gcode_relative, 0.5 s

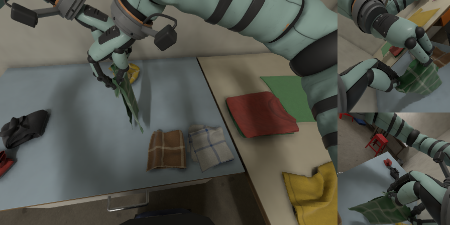R 461 82 356, -1 2 -100, -6 100 2, 0, tips 11 38 102, 20 45 104, 4 47 104. L 544 88 356, -1 -2 -100, -6 100 -2, 0, tips 14 -37 103, 17 -48 106, 5 -45 104. Base. Head -5 38. Camera 228 -7 567, 57 -7 -82, -8 -100 3

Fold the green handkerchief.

T1 G91 G1 X35.8 Y-32.1 Z-5.3
T2 G91 G1 X35.8 Y-31.9 Z-4.7
